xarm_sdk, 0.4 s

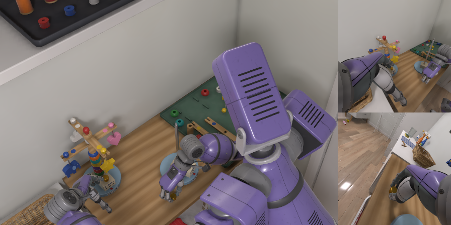R 345 92 38, 0 0 -100, 26 97 0, 16, tips 16 31 124, 24 63 125, 6 62 125, -10 40 61. L 423 323 267, -25 -43 -87, -87 50 0, 96, tips 15 12 123, 21 -106 124, 4 -106 125, -13 -107 122. Base. Camera -219 680 1344, 47 -50 -72, -77 -63 -6
right.set_servo_cartesian([345.1, 92.1, 37.8, 180.0, 0.1, 164.8])
right.set_gripper_position(143)
right.move_thumb(15.6, 31.3, 124.1)
right.move_index(23.6, 62.7, 125.4)
right.move_middle(5.7, 62.3, 125.1)
right.move_ring(-9.8, 40.5, 61.1)
left.set_servo_cartesian([422.7, 322.8, 267.0, 180.0, -29.9, -120.1])
left.set_gripper_position(850)
left.move_thumb(15.1, 12.0, 123.1)
left.move_index(21.1, -105.7, 124.2)
left.move_middle(4.0, -106.2, 125.3)
left.move_ring(-12.5, -106.9, 121.5)
base.move(0.0, 0.0, 0.0)

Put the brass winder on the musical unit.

right.set_servo_cartesian([336.8, 12.5, 81.6, 180.2, 0.1, 152.1])
right.set_gripper_position(10)
right.move_thumb(16.6, 50.3, 118.1)
right.move_index(22.7, 53.4, 122.2)
right.move_middle(5.7, 52.3, 121.1)
right.move_ring(-9.8, 41.3, 57.2)
left.set_servo_cartesian([422.6, 322.7, 267.0, 180.0, -29.9, -120.0])
base.move(-0.1, 0.0, 0.0)
